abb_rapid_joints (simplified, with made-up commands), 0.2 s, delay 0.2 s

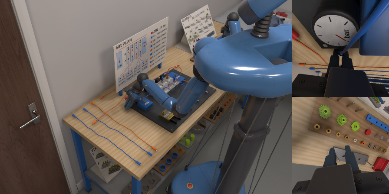R joints 10 44 86 -2 -109 -75, 694 -330 240, 34 -9 -94, 84 -42 34, 24. L joints 25 11 94 -30 -96 -110, 444 506 21, -9 51 -85, -98 -17 0, 11. Torso joints 695. Base. Camera -837 858 1279, 70 -26 -66, -34 -94 2
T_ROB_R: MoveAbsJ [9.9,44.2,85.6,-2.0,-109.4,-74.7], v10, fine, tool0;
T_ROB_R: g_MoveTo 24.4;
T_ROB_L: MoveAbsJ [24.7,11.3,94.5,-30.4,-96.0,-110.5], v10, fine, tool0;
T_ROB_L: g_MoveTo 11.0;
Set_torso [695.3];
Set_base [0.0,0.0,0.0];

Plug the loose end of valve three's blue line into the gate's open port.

T_ROB_L: MoveAbsJ [24.3,12.0,99.2,-30.2,-100.7,-111.9], v150, fine, tool0;
T_ROB_L: g_MoveTo 0.0;
Set_base [-0.2,0.1,0.0];
